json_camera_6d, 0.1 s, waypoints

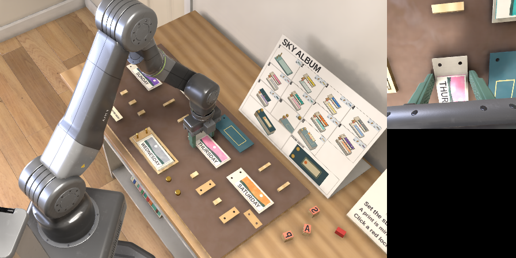R 27 29 1446, 0 60 80, 81 -47 35, 62. Base. Camera 1208, 0 -60 -80
{"arm": {"position": [0.027, 0.029, 1.446], "rotation": [-0.591, -0.644, 0.485, 0.807, -0.473, 0.354], "gripper": 0.062}, "base": [0.000, 0.000, 0.000]}

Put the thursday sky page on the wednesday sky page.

{"arm": {"position": [0.027, 0.028, 1.446], "rotation": [-0.594, -0.641, 0.485, 0.804, -0.477, 0.355], "gripper": 0.054}, "base": [0.000, 0.000, 0.000]}
